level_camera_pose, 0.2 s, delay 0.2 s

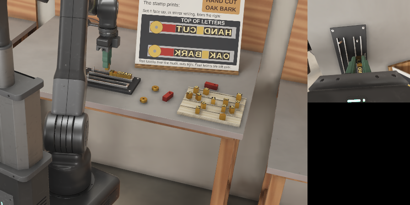R -114 886 1737, 0 100 0, 27 0 96, 17. Camera 1800, 4 52 86, 100 -7 0
R471722684500600500527500596017

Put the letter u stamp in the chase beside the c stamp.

R472722684500600500527500596011
